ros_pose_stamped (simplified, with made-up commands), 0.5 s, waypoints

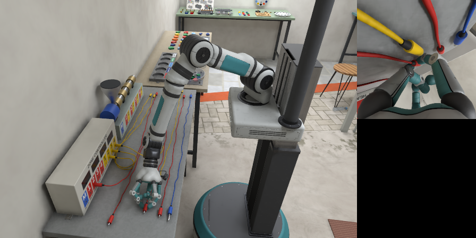R 490 451 14, 1 73 -69, 1 69 73, 38, tips 0 28 100, 13 -4 144, 16 22 107, -17 21 107, -12 -4 144. Base. Camera 290 1096 872, 9 -82 -56, -99 -11 0
pose: {position: {x: 0.4896, y: 0.4508, z: 0.0142}, orientation: {x: 0.007, y: 0.918, z: 0.396, w: 0.004}}
gripper: {position: 0.0384}
thumb: {thumb_x: 0.0000, thumb_y: 0.0280, thumb_z: 0.0995}
index: {index_x: 0.0133, index_y: -0.0040, index_z: 0.1441}
middle: {middle_x: 0.0158, middle_y: 0.0217, middle_z: 0.1075}
ring: {ring_x: -0.0167, ring_y: 0.0208, ring_z: 0.1074}
little: {little_x: -0.0121, little_y: -0.0037, little_z: 0.1444}
base: {forward: 0.0000, left: 0.0000, turn_left: 0.000}

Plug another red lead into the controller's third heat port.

pose: {position: {x: 0.4895, y: 0.4506, z: 0.0142}, orientation: {x: 0.007, y: 0.921, z: 0.388, w: 0.004}}
gripper: {position: 0.0385}
thumb: {thumb_x: 0.0000, thumb_y: 0.0278, thumb_z: 0.1002}
index: {index_x: -0.0043, index_y: 0.0000, index_z: 0.1339}
middle: {middle_x: 0.0160, middle_y: 0.0214, middle_z: 0.1078}
ring: {ring_x: -0.0163, ring_y: 0.0215, ring_z: 0.1079}
little: {little_x: 0.0064, little_y: 0.0009, little_z: 0.1319}
